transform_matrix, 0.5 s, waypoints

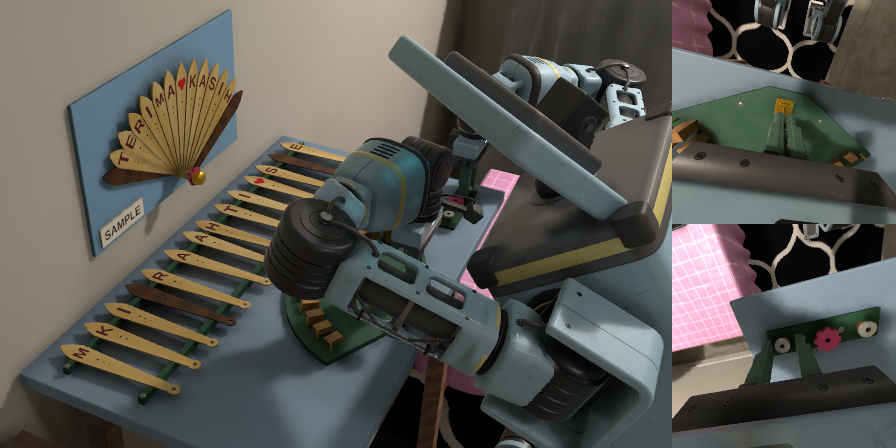R 379 -365 825, 0 0 -100, 1 100 0, 31. L 360 -1 864, -1 -1 -100, 0 100 -1, 4. Base. Camera 45 1042 1700, 33 -75 -57, -91 -42 3
right matrix: -1.000 0.009 0.004 0.379 0.009 1.000 -0.001 -0.365 -0.004 -0.001 -1.000 0.825; gripper: 0.031
left matrix: -1.000 0.000 -0.008 0.360 0.000 1.000 -0.011 -0.001 0.008 -0.011 -1.000 0.864; gripper: 0.004
base: 0.000 0.000 0.000

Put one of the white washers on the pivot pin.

right matrix: -1.000 0.009 0.004 0.379 0.009 1.000 -0.001 -0.365 -0.004 -0.001 -1.000 0.826; gripper: 0.011
left matrix: -1.000 0.001 -0.006 0.360 0.001 1.000 -0.010 -0.001 0.006 -0.010 -1.000 0.864; gripper: 0.000
